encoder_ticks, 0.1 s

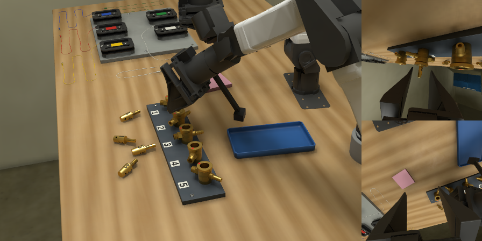R joints 4 -2 97 85 90 5, 276 -280 964, 0 1 -100, 3 100 1, 75. L joints 60 34 88 8 114 18, 391 -157 863, 70 -41 -59, 51 86 1, 41. Camera 406 805 1398, -2 -86 -51, -100 6 -6
2093,2027,3148,3018,3068,2110,75,2728,2435,3046,2140,3340,2250,41

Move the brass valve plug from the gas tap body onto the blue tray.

2093,2027,3148,3018,3068,2110,75,2728,2435,3047,2137,3337,2251,11
